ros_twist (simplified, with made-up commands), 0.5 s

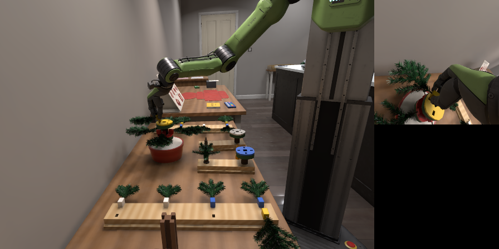R 404 -569 927, -11 -1 -99, -20 -98 4, 9, tips 15 34 124, 23 58 125, 6 58 125, -10 43 56. Base. Camera 985 59 1170, -74 -60 -32, -62 79 -5

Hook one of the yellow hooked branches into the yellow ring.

twist: {linear: {x: 0.001, y: 0.001, z: -0.014}, angular: {x: 0.01, y: -0.02, z: 0.02}}
gripper: {position: 0.000}
thumb: {thumb_x: 0.000, thumb_y: 0.000, thumb_z: 0.000}
index: {index_x: 0.000, index_y: 0.000, index_z: 0.000}
middle: {middle_x: 0.000, middle_y: 0.000, middle_z: 0.000}
ring: {ring_x: 0.000, ring_y: 0.000, ring_z: 0.000}
cmd_vel: {linear: {x: 0.000, y: 0.000}, angular: {z: 0.000}}
